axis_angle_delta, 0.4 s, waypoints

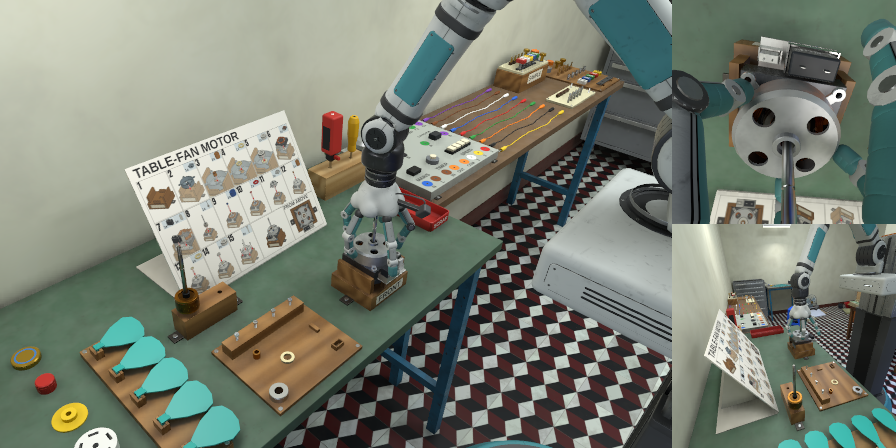R 518 103 114, 0 0 -100, 71 70 0, 86, tips 0 -50 146, 89 -29 145, 30 43 147, -29 41 147, -91 -29 145. Base. Camera 4 819 761, 54 -62 -57, -74 -68 4

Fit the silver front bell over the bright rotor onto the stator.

position: 0.0 0.0 0.0; rotation: 0.29 0.96 0.01 0.6; gripper: 9.2; thumb: 0.0 -0.3 0.0; index: 1.4 -0.5 -0.9; middle: 0.1 0.2 0.0; ring: -0.2 0.3 0.0; little: -1.3 -0.4 -0.8
base: 0.0 0.0 0.0
